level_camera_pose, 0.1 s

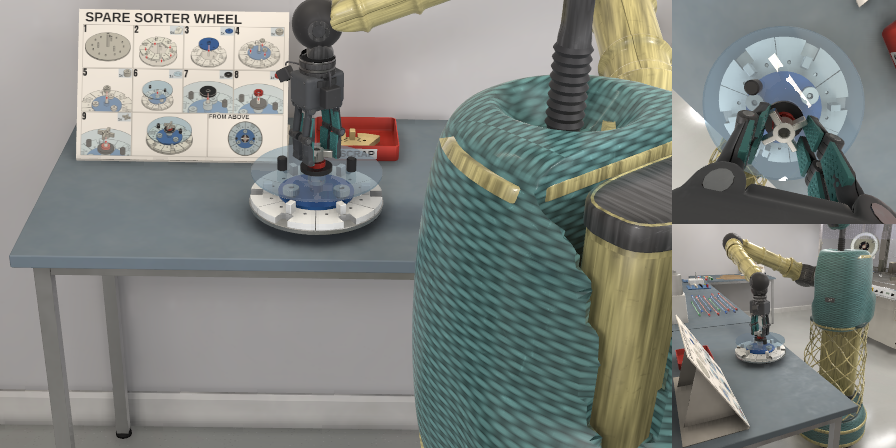R -19 828 1818, 1 100 0, 80 -1 59, 45. Base. Camera 958, 1 47 88, 100 -2 0
R495707705501600500580499559045 B500500500

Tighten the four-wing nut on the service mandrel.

R496707705501600500594499533036
